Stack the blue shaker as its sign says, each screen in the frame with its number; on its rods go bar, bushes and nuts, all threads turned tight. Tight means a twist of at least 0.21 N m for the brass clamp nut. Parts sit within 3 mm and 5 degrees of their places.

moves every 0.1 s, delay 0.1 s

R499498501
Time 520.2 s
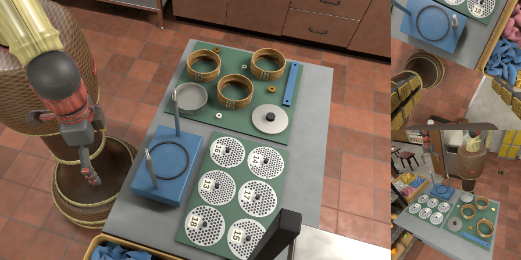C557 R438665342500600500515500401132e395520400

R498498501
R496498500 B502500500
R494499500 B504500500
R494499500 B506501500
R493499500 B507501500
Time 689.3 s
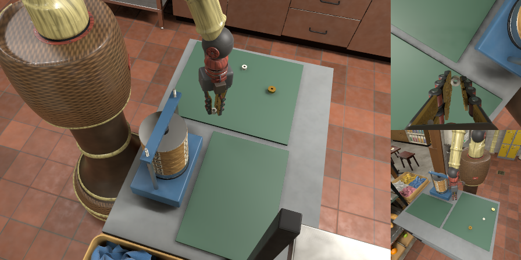C557 R507703405501600500404501472017e459542425

R478447463
R477447463
R477446463
R477447463
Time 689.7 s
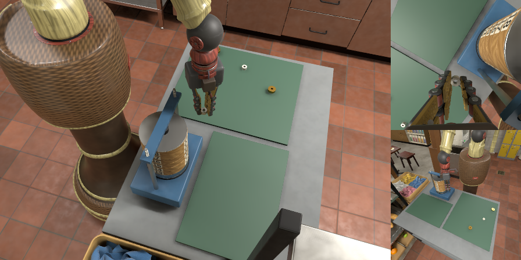C557 R500684392501600500404501472017e447532422

R477447462
R475449461
R473453458
R469459456
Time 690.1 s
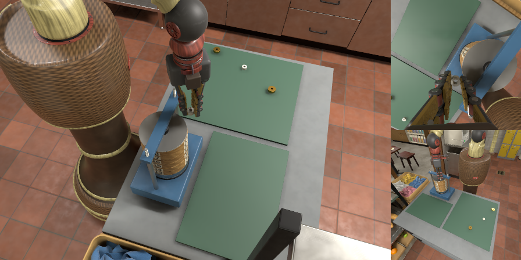C557 R489661374501600500404501472017e429520422

R465468452
R461476450
R460486452
R463493457
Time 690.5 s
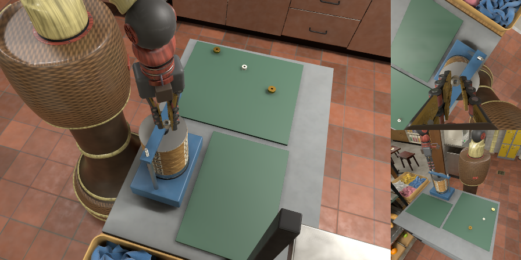C557 R476651356501600501404501472017e423517419

R473498469
R483499482
R491498492
hold
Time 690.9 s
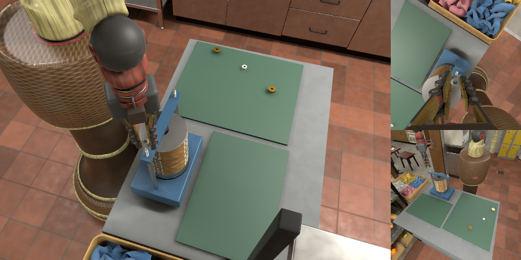C557 R467651344500600500404500472017e419518413

R498498500
R498499500
hold
hold
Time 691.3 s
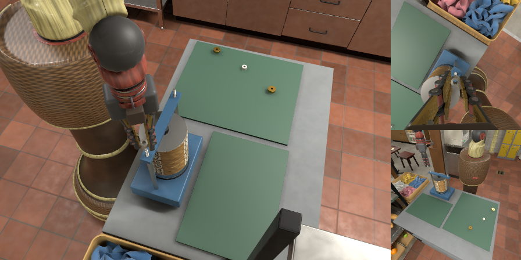C557 R466651344500600500404500472017e419518413

hold
hold
R498502505
R498506507
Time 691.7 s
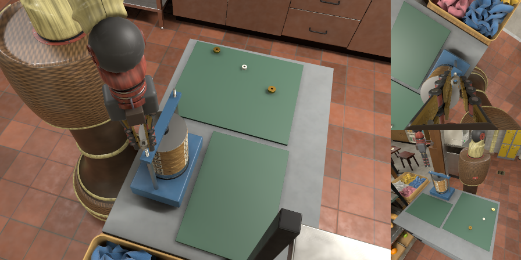C557 R466651344500600500404500472017e419518413

R498510506
R499511502
R499510501
R499507500
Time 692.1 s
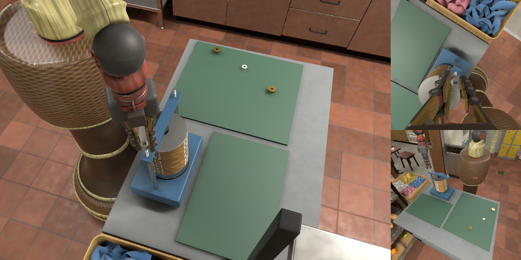C557 R466656345499600500404500472017e420520411

R499505501
R498504501
R498502501
hold
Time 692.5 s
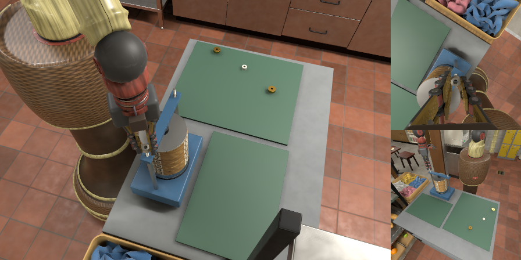C557 R466659345500600500404500472017e421520411

hold
R499503501
R499508502
R499512502
R499512501
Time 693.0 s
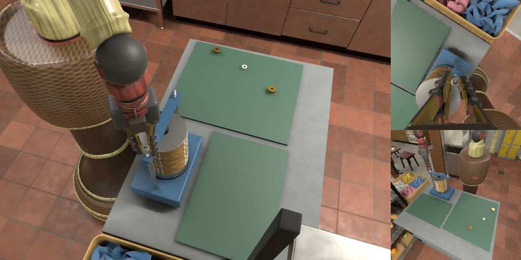C557 R466661345500600500404500472017e422521409

R498509501
R498505501
R498502501
hold
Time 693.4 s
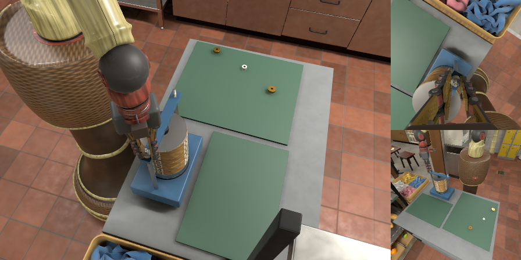C557 R466665345500600500404500472017e423523407

R499499501
hold
R499499501500500500517
hold
hold
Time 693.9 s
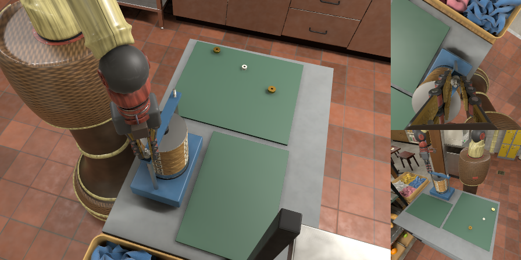C557 R466665345500600500404500472017e423523407

hold
hold
hold
R498496501
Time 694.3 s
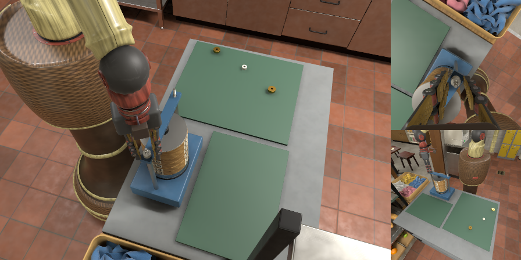C557 R466666345500600500404500472034e423523407

R498490501
R499480501
R501464502
R504450505500500500506
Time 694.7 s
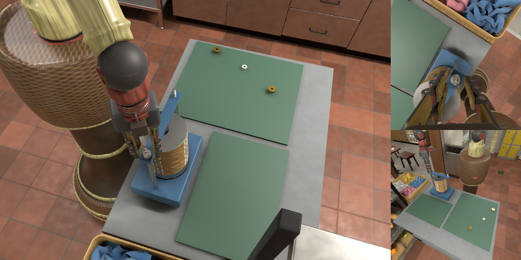C557 R466662345500600500404500472034e422522409

R511446513
R520453522501498500500
R532473532501497500500
R540492540500496500500
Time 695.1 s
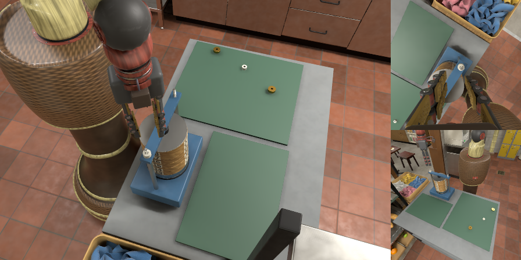C557 R470643350500600500404500471040e418515419

R540511548501495500500
R536521552501495500500
R530529554501495500500
R526532554500495499500
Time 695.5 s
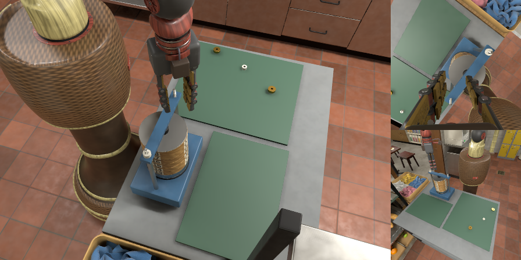C557 R487645368499600500406499465040e423515425

R524534554501496499500
R524535554501496499500
R525536553501495499500
R525536554501495499500
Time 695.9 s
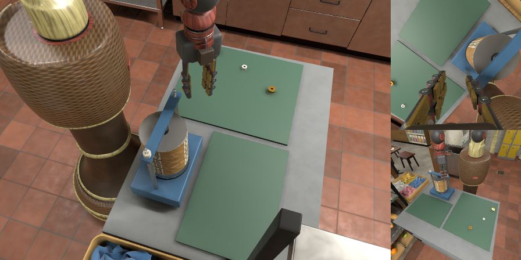C557 R499660392499600499409499458040e435520430

R524536554501495499500
R524535554501495499500
R524535554501495499500
R523536554501495499500
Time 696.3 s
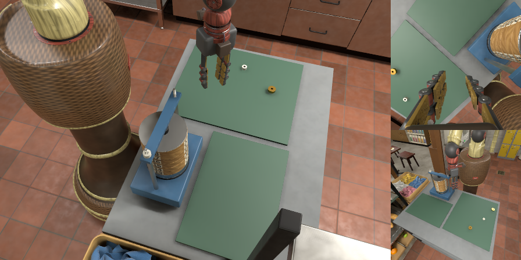C557 R509673411499600499412499452040e444525434

R524536553500495498500
R524536553501496498500
R524535554501496499500
R524535554501495499500
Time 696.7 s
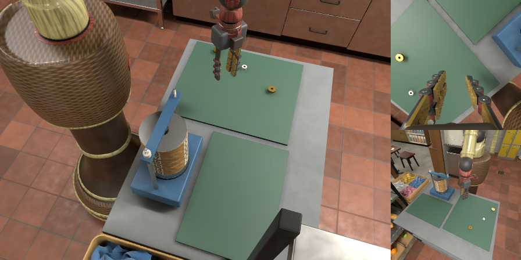C557 R519688433499600499415499447040e458534443

R524535553501495499500
R524536553501495499500
R524536552501495499500
R524535552501495499500
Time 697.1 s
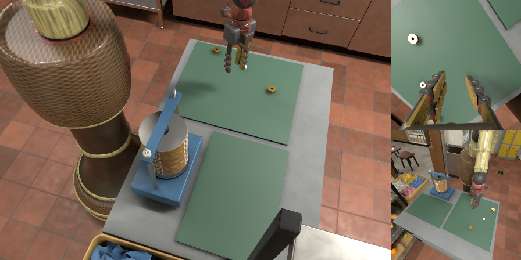C557 R530703455499600499419499441040e471547454

R523533549501496499500
R520530544501496499500
R514522532501497499500
R508513520
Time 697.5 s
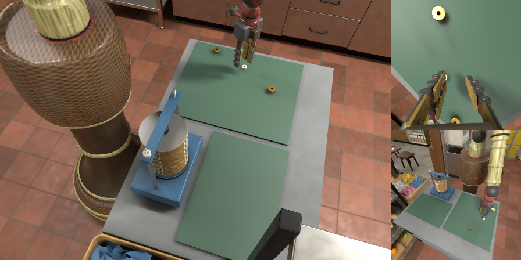C557 R540719477499600499423498436040e482564468

R503505509
R500501502501499499500
hold
hold
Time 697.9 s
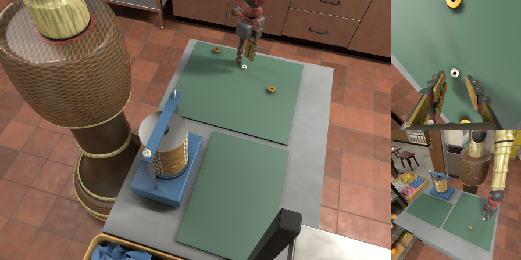C557 R542721481499600499424499435040e482566470

hold
hold
R499499498
R499499497
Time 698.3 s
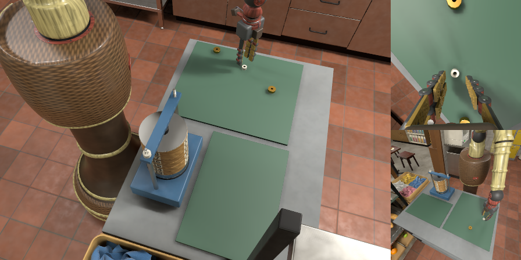C557 R542721481500600500424500435040e482566470

R499498497
hold
hold
hold
R501507499
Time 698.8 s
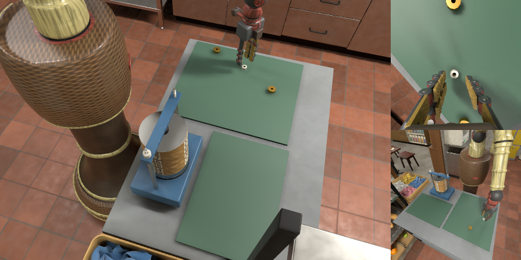C557 R542721480500600500424500435040e483566469

R503515498500500500460
R502520498
R502517499
R499510499
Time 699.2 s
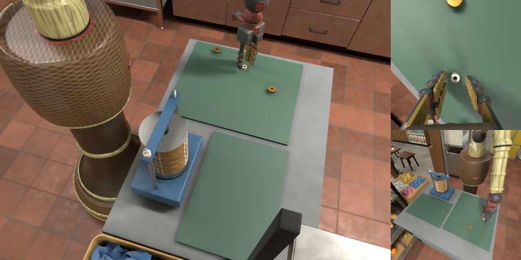C557 R543728480499600500424499435040e486572470

hold
R499498499
R499498499
hold
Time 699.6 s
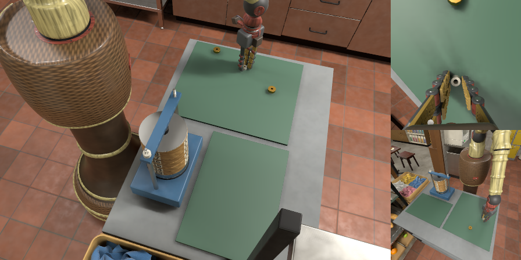C557 R543730480500600500424499435018e486573470

hold
R499491499
R498483498
R495473492
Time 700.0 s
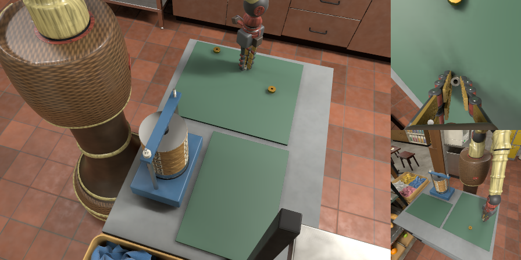C557 R543728480500600500424500435017e485570469

R487468483
R480463471
R473462461
R470461456
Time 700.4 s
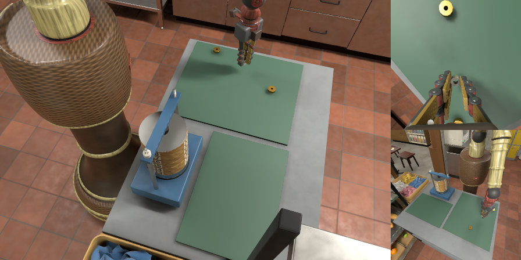C557 R537715472501600500424500435017e477556462

R469461455
R469461456
R468462456
R469462456
